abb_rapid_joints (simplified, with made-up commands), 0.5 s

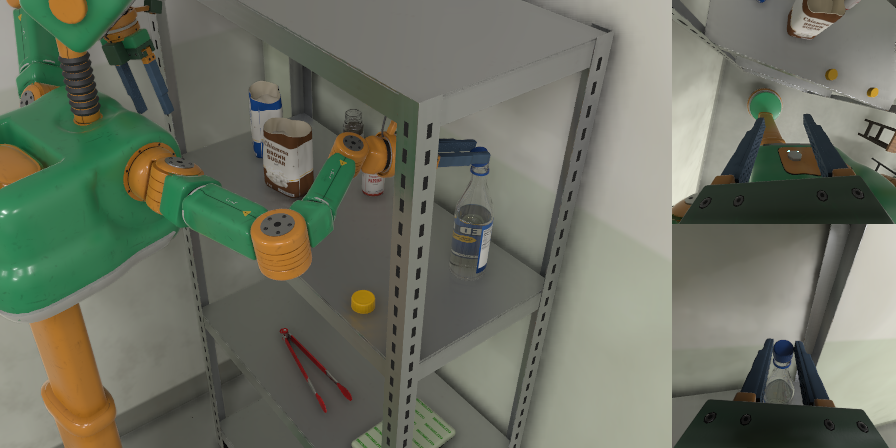R joints 69 94 -61 117 25 -50 -108, 478 -428 1285, 90 -38 -21, -39 -92 0, 30. L joints 150 46 -90 124 -37 88 98, 218 81 1283, 13 -21 -97, 23 -95 24, 56. Torso joints 945. Camera -415 -979 1908, 58 56 -60, 69 -72 -1
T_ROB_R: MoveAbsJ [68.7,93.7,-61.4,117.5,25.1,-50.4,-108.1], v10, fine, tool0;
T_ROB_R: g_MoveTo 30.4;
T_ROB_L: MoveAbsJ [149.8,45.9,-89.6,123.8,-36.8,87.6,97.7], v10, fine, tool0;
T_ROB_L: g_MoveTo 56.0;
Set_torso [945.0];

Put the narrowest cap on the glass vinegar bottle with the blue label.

T_ROB_R: MoveAbsJ [74.9,84.5,-54.2,106.0,48.0,-63.3,-131.9], v100, fine, tool0;
T_ROB_R: g_MoveTo 0.0;
T_ROB_L: MoveAbsJ [149.7,45.8,-89.7,123.7,-36.9,87.6,97.6], v10, fine, tool0;
